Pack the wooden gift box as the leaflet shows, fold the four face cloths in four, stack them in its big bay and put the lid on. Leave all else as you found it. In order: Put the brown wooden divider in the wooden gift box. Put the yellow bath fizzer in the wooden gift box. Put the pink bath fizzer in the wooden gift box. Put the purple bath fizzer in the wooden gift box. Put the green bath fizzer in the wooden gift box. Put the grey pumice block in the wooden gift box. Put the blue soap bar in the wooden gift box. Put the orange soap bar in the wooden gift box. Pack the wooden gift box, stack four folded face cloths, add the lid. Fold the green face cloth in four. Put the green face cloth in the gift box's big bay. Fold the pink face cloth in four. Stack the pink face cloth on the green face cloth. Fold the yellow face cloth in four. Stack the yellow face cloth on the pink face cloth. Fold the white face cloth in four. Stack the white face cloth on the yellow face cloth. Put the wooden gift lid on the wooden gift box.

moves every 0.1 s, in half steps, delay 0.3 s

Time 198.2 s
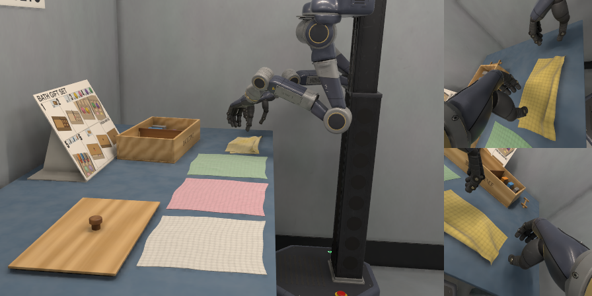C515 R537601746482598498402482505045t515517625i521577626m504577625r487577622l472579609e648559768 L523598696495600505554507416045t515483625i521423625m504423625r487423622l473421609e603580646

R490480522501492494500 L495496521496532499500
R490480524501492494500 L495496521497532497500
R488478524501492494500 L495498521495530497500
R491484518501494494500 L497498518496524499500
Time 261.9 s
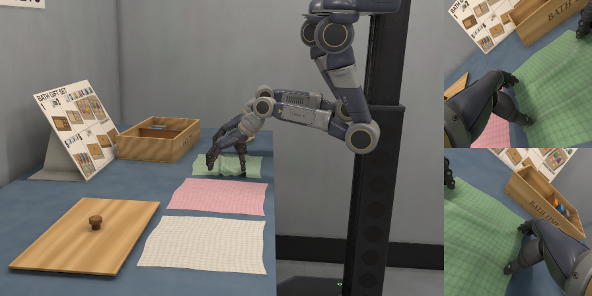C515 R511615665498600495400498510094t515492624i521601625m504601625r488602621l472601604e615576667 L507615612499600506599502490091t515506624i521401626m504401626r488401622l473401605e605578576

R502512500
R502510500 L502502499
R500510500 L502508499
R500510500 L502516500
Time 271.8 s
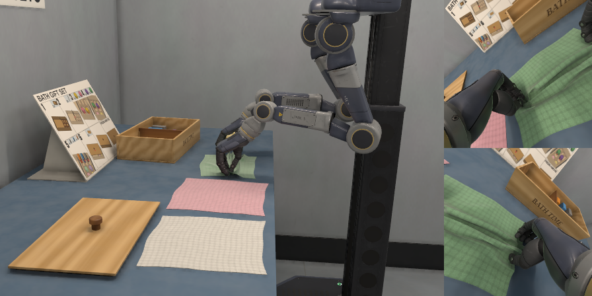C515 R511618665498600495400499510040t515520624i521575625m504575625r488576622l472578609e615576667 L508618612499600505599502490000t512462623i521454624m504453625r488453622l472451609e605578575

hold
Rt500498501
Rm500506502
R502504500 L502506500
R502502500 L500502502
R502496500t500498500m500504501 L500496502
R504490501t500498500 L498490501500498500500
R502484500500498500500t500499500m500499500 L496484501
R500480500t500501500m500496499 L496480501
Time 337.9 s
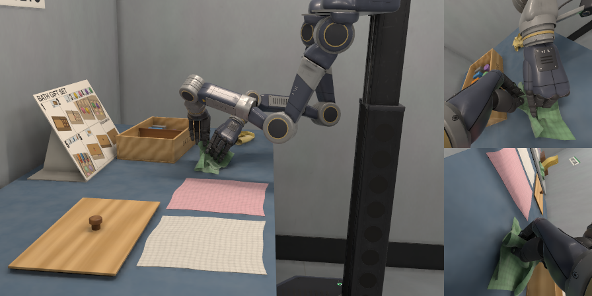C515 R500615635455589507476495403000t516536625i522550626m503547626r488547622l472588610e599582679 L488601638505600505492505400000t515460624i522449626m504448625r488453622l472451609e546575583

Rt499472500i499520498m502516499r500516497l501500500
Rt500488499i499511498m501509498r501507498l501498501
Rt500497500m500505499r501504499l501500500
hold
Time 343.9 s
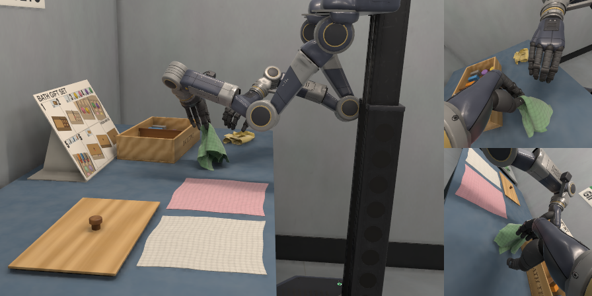C515 R517590650467594488443470424060t515510624i521584625m504584625r487585622l473587609e617575665 L489586638534594506492509401000t515460624i522449626m504448625r488453622l472451609e533567586

R485506527478518482500
R482508520476518481500
R480508515476518481500
R476510512478518482500
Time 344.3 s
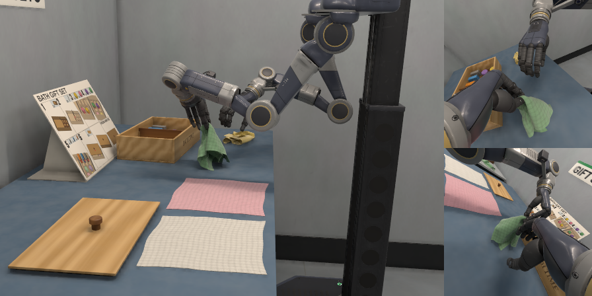C515 R514590657479594475428467438060t515510624i521584625m504584625r487585622l473587609e610577666 L489586638534594506492509401000t515460624i522449626m504448625r488453622l472451609e533567586

R475510510477518484500
R477510511475520483500
R477510511475518483500
R477512511477518484500
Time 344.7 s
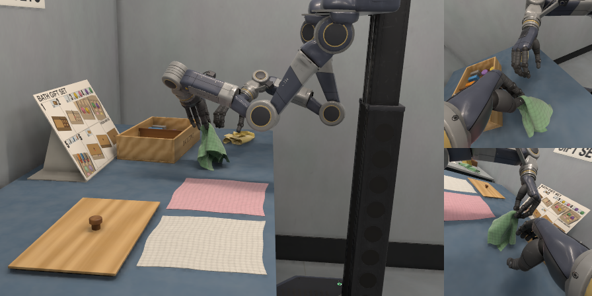C515 R508592660488590458415469457060t515510624i521584625m504584625r487585622l473587609e603580671 L489586638534594506492509401000t515460624i522449626m504448625r488453622l472451609e533567586

R477512511478518482500
R477512511476518481500
R477510511475518483500
R477512511477518484500
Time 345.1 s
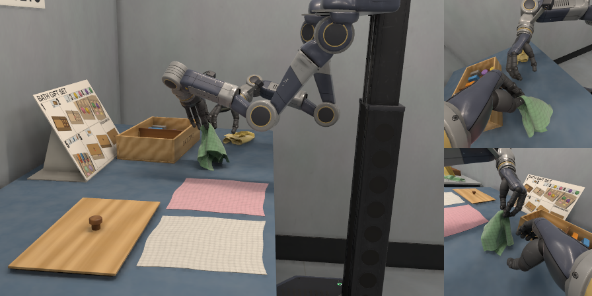C515 R504594662493583445407474473060t515510624i521584625m504584625r487585622l473587609e600581674 L489586638534594506492509401000t515460624i522449626m504448625r488453622l472451609e533567586

R475514508478518482500
R477516500476518481500
R474520487477518484500
R473526477479518484500
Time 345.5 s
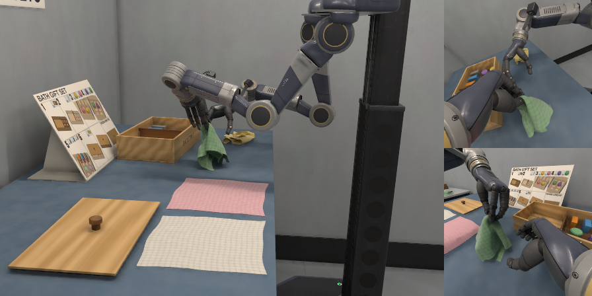C515 R498596663495573432402484490060t515510624i521584625m504584625r487585622l473587609e597582678 L489586638534594506492509401000t515460624i522449626m504448625r488453622l472451609e533567586

R477524478483514487500
R484518481488510491500
R494510490493506496500
hold
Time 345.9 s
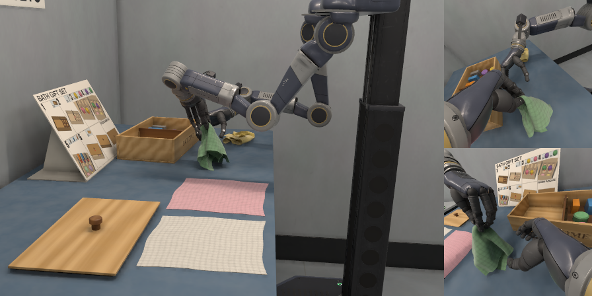C515 R492600660495561421400497505060t515510624i521584625m504584625r487585622l473587609e595583682 L489586638534594506492509401000t515460624i522449626m504448625r488453622l472451609e533567586

R502500500
hold
hold
hold
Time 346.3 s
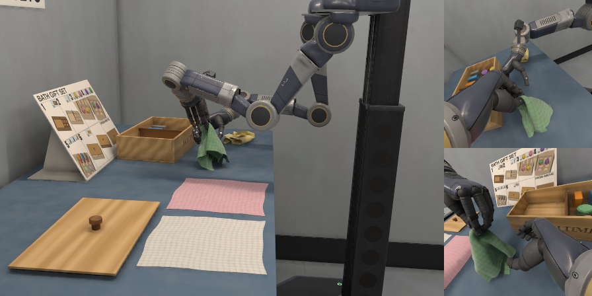C515 R490602658493557418400500508060t515510624i521584625m504584625r487585622l473587609e595583682 L489586638534594506492509401000t515460624i522449626m504448625r488453622l472451609e533567586

R501504494t500502500i500499500r500495500l500495500
R503508488t500511500i500495500m500497500
R503514482t500504500i500497500r500497500l500497500
R503516480t500509499i500495500m500497500r500499500l500499500
R504516478t501519496i500488499m500493499
R502516478t500502500i500498500m500499500
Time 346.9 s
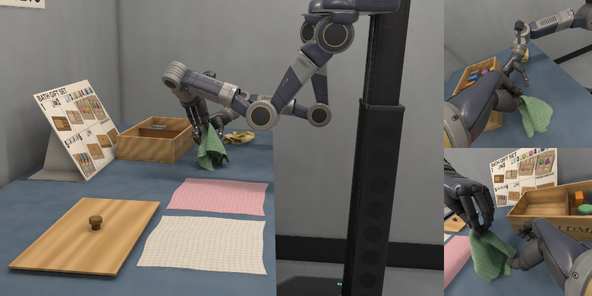C515 R490602657493557418400500508056t515512624i521583625m504584625r487581622l473583609e595583682 L489586638534594505492509401000t515460624i522449626m504448625r488453622l472451609e533567586

R501516480t500492501i500502500m500499500
R503516480t499487502
R501514482
R500512484i500501500
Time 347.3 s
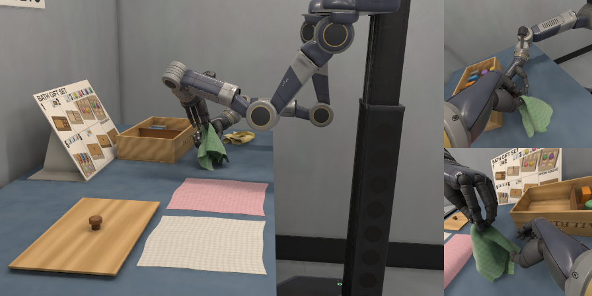C515 R490606652494557418400500508037t516525623i521575625m504579625r487580622l473582609e596582681 L489586638534594506492509401000t515460624i522449626m504448625r488453622l472451609e533567586

R500512484
R502512484
R501510488
R501506490
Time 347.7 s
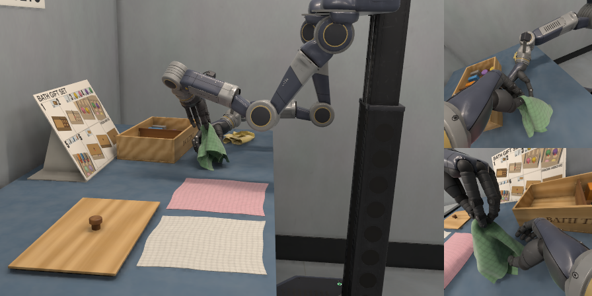C515 R490609648494557418400500508049t515515624i521579625m504579625r487580622l473582609e597582681 L489586638534594506492509401000t515460624i522449626m504448625r488453622l472451609e533567586

hold
R502502499
hold
hold
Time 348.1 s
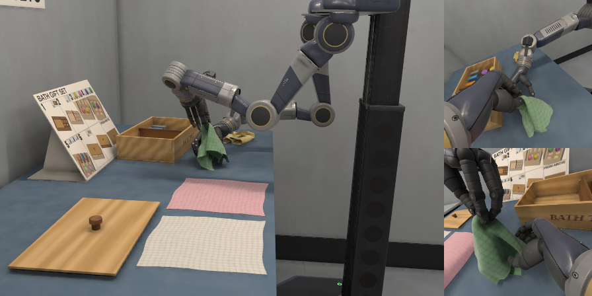C515 R490611645493557418400500508049t515514625i521579625m504579625r487580622l473582609e597582682 L489586638534594506492509401000t515460624i522449626m504448625r488453622l472451609e533567586

hold
Rt500505500i500495500m500496500r500495500l500494500
hold
Rt500505500i500495500m500496500r500494500l500495500
Rt500504500i500496500m500496500r500494500l500495500
Rt500504500i500496501m500496501r500494500l500495500
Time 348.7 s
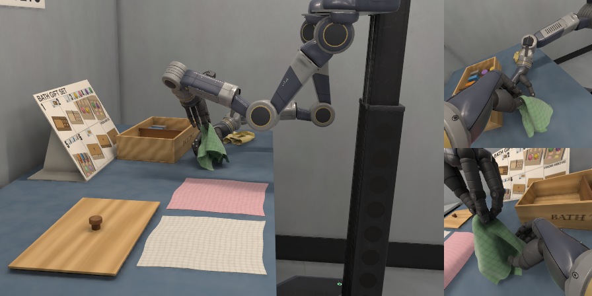C515 R490611645493557418400500508045t515516625i521577625m504577625r487578622l472579609e597582682 L489586638534594506492509401000t515460624i522449626m504448625r488453622l472451609e533567586

Rt500504500i500496501m500496501r500494500l500495500
Rt500505500i500495500m500495500r500494500l500495500
Rt500505500i500492500m500494500r500494500l500495500
Rt500505500i500493500m500494500r500494500l500495500
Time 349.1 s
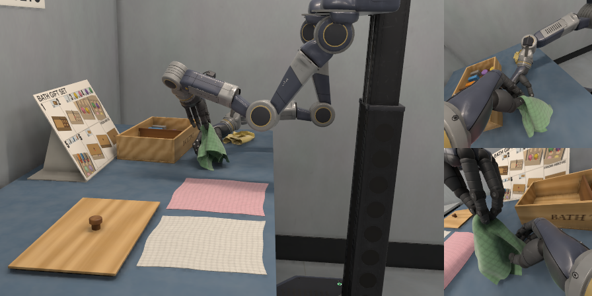C515 R490611645493557418400500508035t515522625i521571626m504572625r487570622l472572609e597582682 L489586638534594506492509401000t515460624i522449626m504448625r488453622l472451609e533567586

Rt500505500i500493500m500495500r500494500l500495500
Rt500505500i500493500m500494500r500494500l500495500
Rt500505500i500493500m500494500r500494500l500495500
Rt500505500i500493500m500494500r500494499l500495500
